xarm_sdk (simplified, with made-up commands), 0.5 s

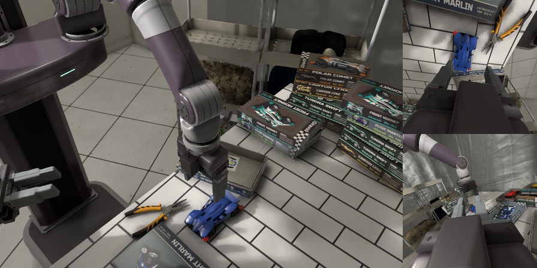R 424 -132 205, 61 77 19, 79 -59 -16, 27. L 574 110 108, -1 5 -100, -100 2 1, 75. Camera 893 -230 670, -51 54 -67, 73 68 -1
right.set_servo_cartesian([423.5, -131.9, 205.0, -39.9, -76.0, -87.7])
right.set_gripper_position(240)
left.set_servo_cartesian([574.4, 110.4, 108.3, 179.5, 2.9, -91.0])
left.set_gripper_position(682)

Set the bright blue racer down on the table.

right.set_servo_cartesian([424.0, -131.9, 204.8, -40.1, -76.0, -87.5])
left.set_servo_cartesian([573.2, 111.1, 112.2, 179.1, 3.0, -91.0])
